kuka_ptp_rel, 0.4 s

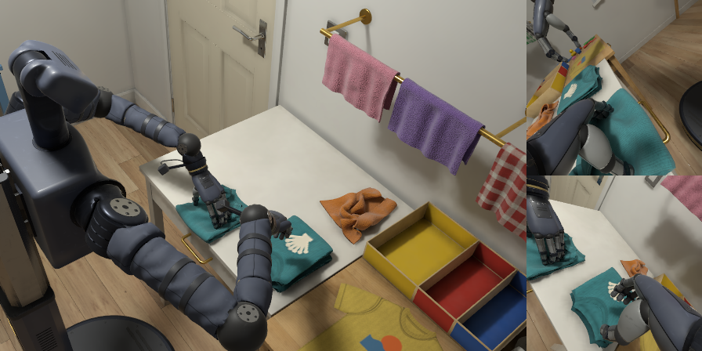R joints 62 78 -76 128 56 -51 37, 453 -264 943, 0 0 -100, 92 39 1, 52, tips 15 13 125, 21 80 126, 4 80 125, -13 80 122, -28 83 110. L joints 57 32 -83 99 78 -49 -30, 439 4 822, 0 0 -100, -2 100 0, 96, tips 16 8 123, 21 -106 124, 4 -106 125, -12 -107 122, -28 -104 102. Torso joints 719. Base. Camera -200 -965 2095, 48 54 -69, 78 -62 6

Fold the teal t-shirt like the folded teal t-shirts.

R: PTP_REL {A1 0.01, A2 -0.07, A3 -0.01, A4 -0.10, A5 0.04, A6 -0.01, A7 -0.05}
R: GRIP(52.2)
L: PTP_REL {A1 0.02, A2 -0.08, A3 0.03, A4 -0.20, A5 0.30, A6 -0.05, A7 -0.44}
SET_base({forward -20.9, left 0.0, turn_left 0.00})
